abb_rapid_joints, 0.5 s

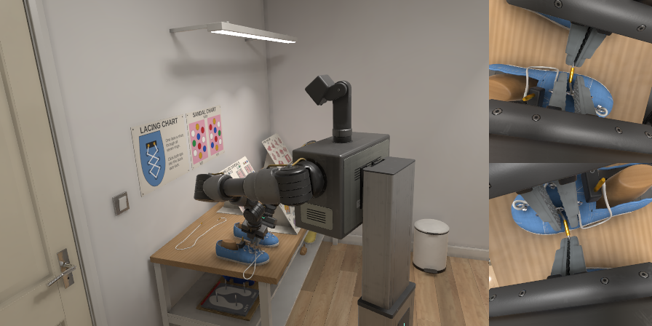R joints 80 23 -115 93 -33 -4 45, 522 -53 71, 8 48 -87, 93 28 24, 2. L joints 81 7 -116 97 -44 -30 -84, 509 -16 77, 32 -29 -90, -93 -28 -24, 13. Torso joints 847. Base. Camera -529 1066 852, 68 -69 -25, -72 -69 -7
T_ROB_R: MoveAbsJ [79.6,22.6,-114.6,92.5,-33.2,-4.4,45.4], vmax, fine, tool0;
T_ROB_R: g_MoveTo 2.1;
T_ROB_L: MoveAbsJ [81.4,7.2,-116.0,96.9,-44.0,-29.6,-83.8], vmax, fine, tool0;
T_ROB_L: g_MoveTo 12.7;
Set_torso [846.6];
Set_base [0.0,0.0,0.0];

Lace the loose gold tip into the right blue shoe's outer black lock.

T_ROB_R: MoveAbsJ [79.6,22.6,-114.6,92.5,-33.2,-4.3,45.3], vmax, fine, tool0;
T_ROB_R: g_MoveTo 0.2;
T_ROB_L: MoveAbsJ [81.3,7.2,-116.1,96.8,-43.9,-29.6,-84.0], vmax, fine, tool0;
T_ROB_L: g_MoveTo 0.0;
